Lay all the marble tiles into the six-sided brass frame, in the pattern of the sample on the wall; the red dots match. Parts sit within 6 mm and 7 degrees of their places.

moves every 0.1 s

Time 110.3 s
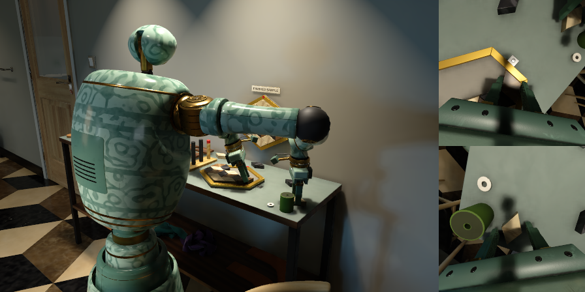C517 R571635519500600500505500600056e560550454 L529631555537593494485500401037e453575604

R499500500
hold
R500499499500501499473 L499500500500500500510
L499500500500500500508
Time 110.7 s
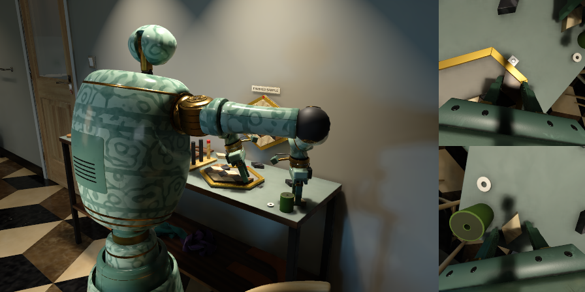C517 R571636519500600500505500600056e560550454 L529631555537593494485500401040e453575604

R499499500500500500500
L500499500
L500497500
R498492502 L499490500500496500500
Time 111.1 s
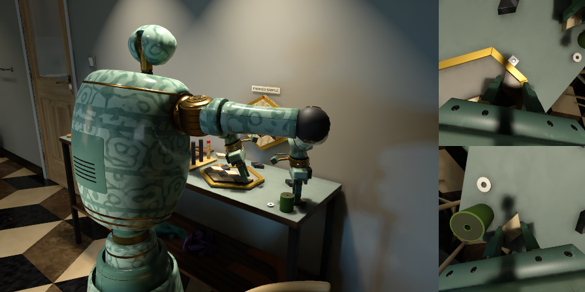C517 R571636519500600500506500600037e560550454 L529631555537593494485500401045e453575604

R495485505500501500500 L497481502500491501511
R489484512 L491471509500488502500
R483485518500501500500 L484465516500485503500
R479487524500502500500 L476468524500483503500
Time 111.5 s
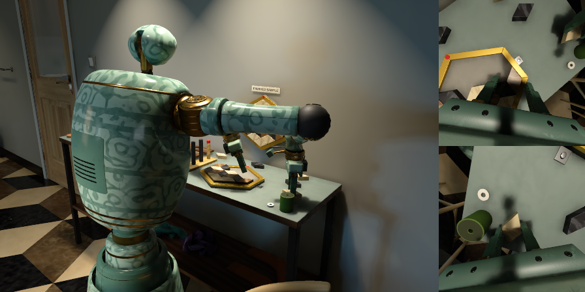C517 R566629524500600500507500600037e561549456 L526619559535594501502500400056e453566608

R476489528 L471474530500483503500
R474492530500501500500 L467480533499484504500
R473495531500502500500 L466484535499484504500
R472496531 L464487536499483503500
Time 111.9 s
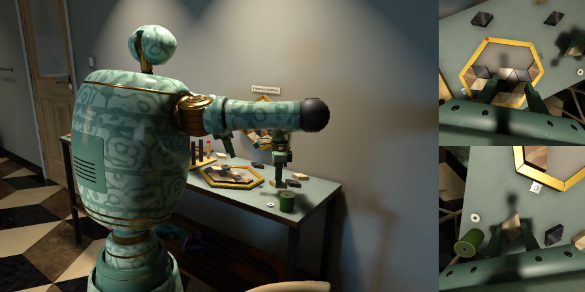C517 R555626537500600499510501600037e565547469 L512610573530595508527499404056e443555619

R472496531501501500500e503496537 L463490536499483503500
R472498531501502500500e501496539 L463492537499483504500
R472499531 L463493537499483504500
R474499530500501501500 L464494537499484503500
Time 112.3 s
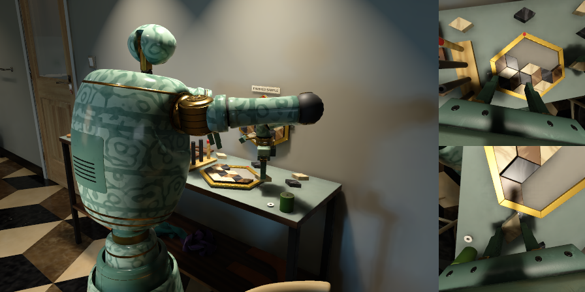C517 R543625551501600500512500599037e565546486 L496606589523596513551499414056e428548629

R475499529500502500500 L463495537499483503500
R477500526501502500500 L463497536498483503500
R480501522501501500500 L463497537498483503500
R484502518501501500500 L463497537498483503500
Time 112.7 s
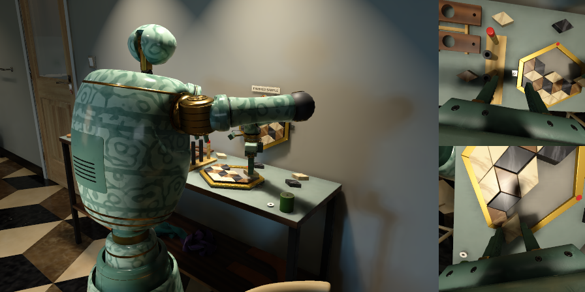C517 R532626562500600500515500599037e563547501 L480604605516597515571499430056e410545635

R488503513500501500500 L462498537498484503500
R494501506 L463499536498484502500
L463500536498483502500
R500499500 L463500536498483502500
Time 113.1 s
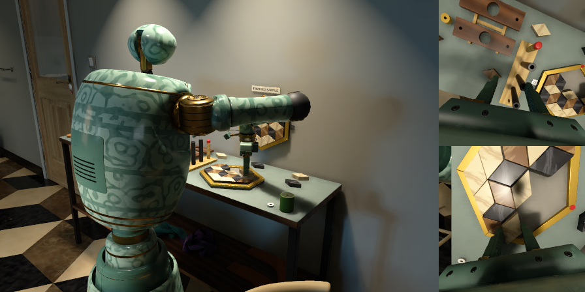C517 R529627566500600500516500599037e562548506 L464603621510598515587499450056e390544636

L464500536497484502500
L463501536497483502500
L463503536498483501500
L464504535498484501500
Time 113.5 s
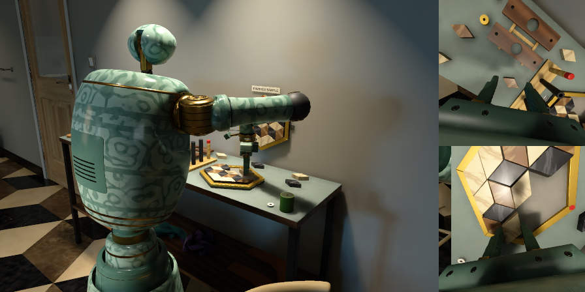C517 R529627566500600500515500599037e562548506 L450604636505599513596499471056e373546634

L465504534497484501500
L465505534497484501500
L465507535498484501500
L465510534498483501500
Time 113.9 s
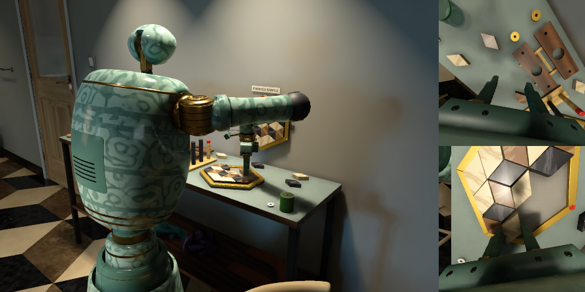C517 R529627566500600500515500599037e562548506 L432607653500600508600500498056e362548630

L466513533498484500500
L468519532498484500500
L471524529498483500500
L477530522498484499500
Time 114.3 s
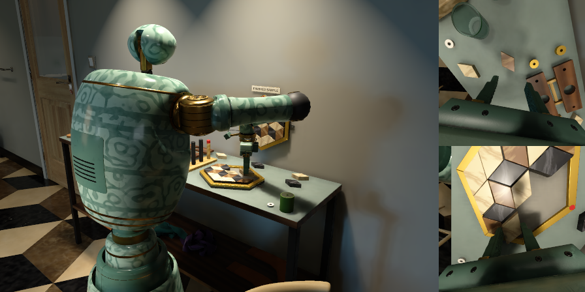C517 R529627566500600500515500599037e562548506 L417615667499600504597500524056e357551627

L484533515498484499500e502505501
L492529508498485499500
L498521503499487499500
L500511500500493500500
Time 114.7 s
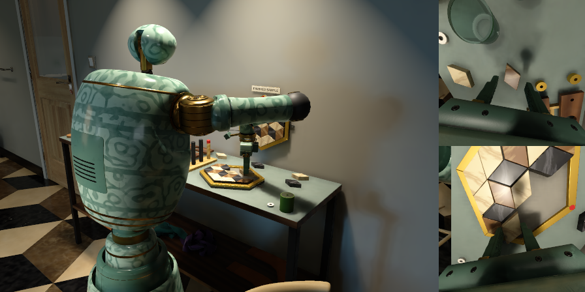C517 R529627566500600500515500599037e562548506 L413628672500600500589500546056e358554628

L500503500500498500500
hold
L500499499
R500501499 L500500499
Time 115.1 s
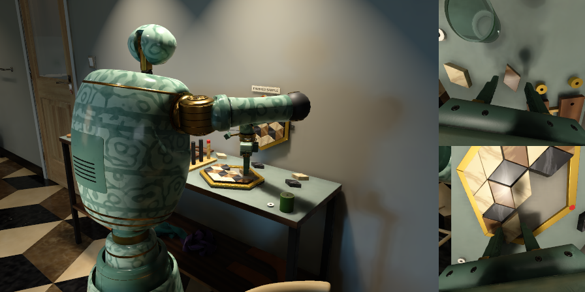C517 R529627566500600500515500599037e562548506 L413629672500600500588500547056e359554628

R500505499 L500505499
R500509499 L500511499
R498508498 L500511500
R497505497 L500508500
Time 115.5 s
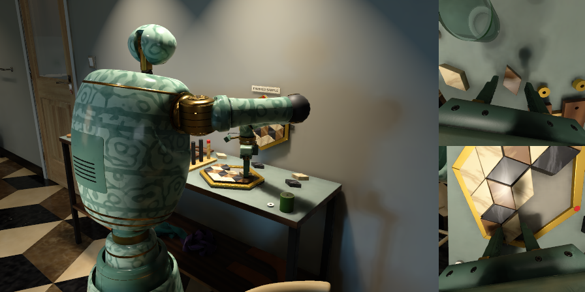C517 R529630566500600500515500599037e562550506 L413633672500600500588500547056e359555628

R498504498 L499505499
R499504499 L499505499
R499503500 L500503500
L500501500
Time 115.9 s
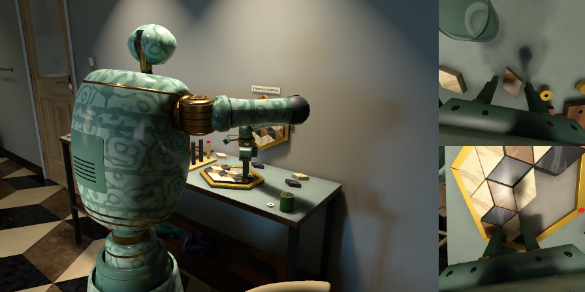C517 R528632565500600500515500599037e561551506 L413635672500600500588500547056e360556629

hold
R500499499
R500500499500500500510 L500499499500500500473
R500500499500500500508
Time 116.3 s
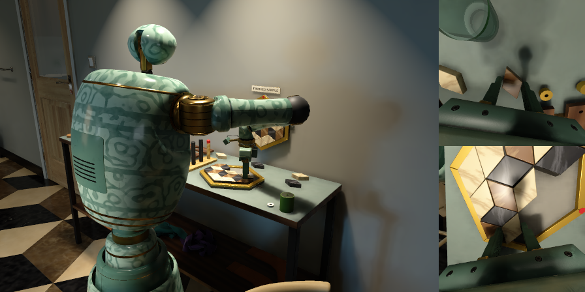C517 R529632565500600500515500599047e561551506 L413635672500600500588500547037e360556629

hold
R500499500
L500498500
R499497500501503502500 L500490500500498500500
R499496500501506503511 L502479498500496500500
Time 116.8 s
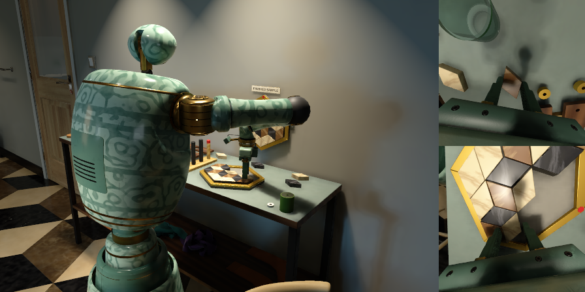C517 R528631565498600500519500598045e562551505 L413632672500600500587500549037e359555628

R500494499501509504500 L506467494500494500500
R500492500501510506500 L511460490500493500500
R500492500502511507500 L519460483500493500500
R501492500503511506500 L528466476500492500500
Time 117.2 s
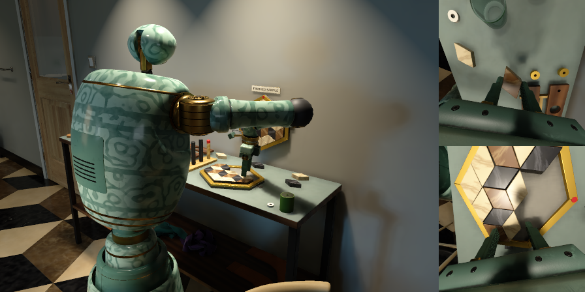C517 R528629566491600503532500595056e563552501 L418618667500600501582500557037e358551628

R502491500503512506500 L534472472500492500500
R502490500503512506500 L536477470499492500500e518487508
R502491501503511506500 L537482469499493500500
R503491501503512506500 L538485468500493500500
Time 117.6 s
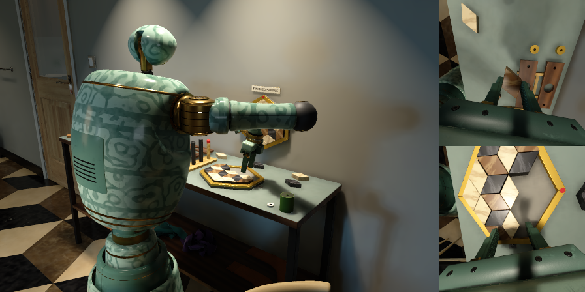C517 R529625566483598509548500588056e564553495 L434608655500600501575500566037e366546631

R505491501504512506500 L539488467500492500500
R505492500504511506500 L539489466499492499500
R505493500504511505500 L539491467499492499500
R505492501505512505500 L539493468499492500500
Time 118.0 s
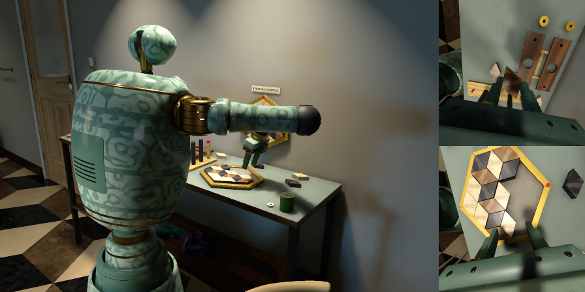C517 R532621567476595520565500576056e565555488 L454603638500600500565500576037e379542635

R506493500505512505500 L539494468500493500500
R507493500505512505500 L539494467500493499500e541486500
R508494500505512505500 L540495466500492499500
R508495500506511504500 L539495467500492500500
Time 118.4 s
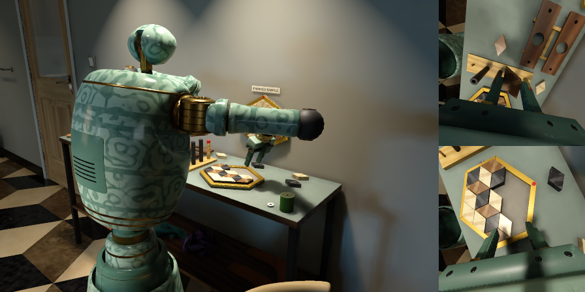C517 R535618567474591532578500562056e565556480 L472601624499600500555500583037e398536635

R508496501506511504500 L539496467500493500500
R509497501506512504500 L539497467500493499500
R509498500506512503500 L539499468500492499500
R508499500506511503500 L539499468500492499500
